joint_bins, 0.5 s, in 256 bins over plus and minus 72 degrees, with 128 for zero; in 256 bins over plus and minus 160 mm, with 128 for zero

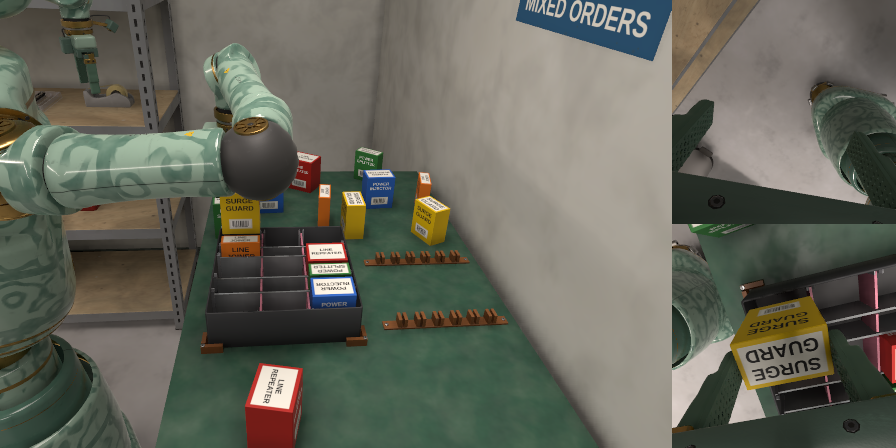R joints 112 47 -86 121 -119 117 -24, 436 -179 170, 0 0 -100, 87 -50 0, 69. L joints 32 134 -23 120 153 -85 32, 339 461 232, 0 0 -100, 0 -100 0, 110. Torso joints 228. Base. Camera 88 -908 558, 54 68 -49, 80 -60 5

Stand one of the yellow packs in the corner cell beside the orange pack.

121 129 126 130 124 122 132 148 128 128 128 128 128 128 128 255 128 128 128 128
